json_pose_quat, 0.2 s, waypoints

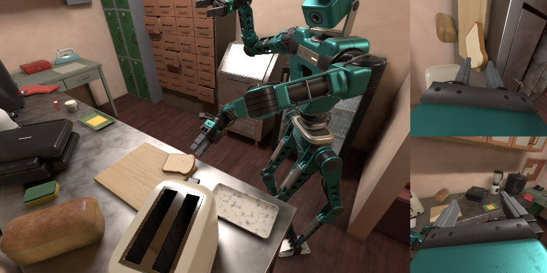R 448 -293 489, 93 36 -7, 37 -89 26, 94. L 544 124 47, 72 53 -45, -36 -27 -90, 36. Camera 541 772 589, -4 -80 -59, -99 10 -6
{"right": {"position": [0.448, -0.293, 0.489], "rotation": [0.036, -0.695, -0.229, -0.681], "gripper": 0.094}, "left": {"position": [0.544, 0.124, 0.047], "rotation": [0.469, -0.760, 0.382, -0.239], "gripper": 0.036}}

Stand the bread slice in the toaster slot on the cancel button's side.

{"right": {"position": [0.447, -0.293, 0.489], "rotation": [0.036, -0.694, -0.230, -0.681]}, "left": {"position": [0.544, 0.124, 0.043], "rotation": [0.473, -0.758, 0.381, -0.238]}}
